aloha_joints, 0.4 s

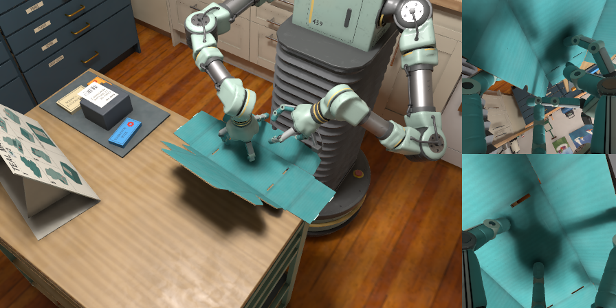R joints 84 13 -96 78 -121 113 92, 487 -52 27, -24 -9 -97, -43 90 3, 127, tips 0 -51 146, 97 56 127, -45 25 144. L joints 43 34 -45 126 -140 94 43, 426 34 78, 17 -65 -74, 99 9 15, 77, tips 0 45 147, 42 -27 147, -38 -22 147. Torso joints 316. Base. Camera 1214 442 1031, -51 -38 -77, -59 81 -1
[0.747, 0.599, -0.782, 2.193, -2.442, 1.643, 0.746, 0.54, 0.000, 0.045, 0.147, 0.042, -0.027, 0.147, -0.038, -0.022, 0.147, 1.463, 0.227, -1.670, 1.359, -2.110, 1.967, 1.609, 0.90, 0.000, -0.051, 0.146, 0.097, 0.056, 0.127, -0.045, 0.025, 0.144, 0.316, 0.000, 0.000, 0.000]

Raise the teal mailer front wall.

[0.849, 0.553, -0.785, 2.003, -2.371, 1.640, 0.639, 0.42, 0.000, 0.045, 0.146, 0.036, -0.016, 0.146, -0.039, -0.022, 0.147, 1.455, 0.207, -1.697, 1.324, -2.109, 1.981, 1.591, 0.92, 0.000, -0.052, 0.146, 0.100, 0.058, 0.123, -0.047, 0.025, 0.148, 0.315, 0.000, 0.000, 0.000]
